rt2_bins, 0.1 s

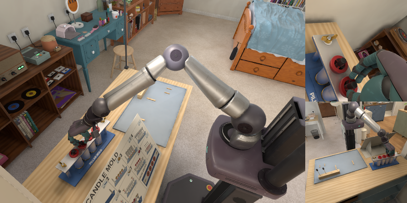R 698 199 153, 2 -1 -100, 85 53 1, 19, tips 15 30 124, 23 64 126, 6 64 125, -10 40 66, -21 39 60. Base. Camera 279 539 891, 20 -69 -70, -93 -35 8

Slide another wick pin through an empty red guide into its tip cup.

0 127 119 136 128 128 125 203 128 128 128 128 128 128 128 128 128 128 128 128 128 128 128 128 128 128
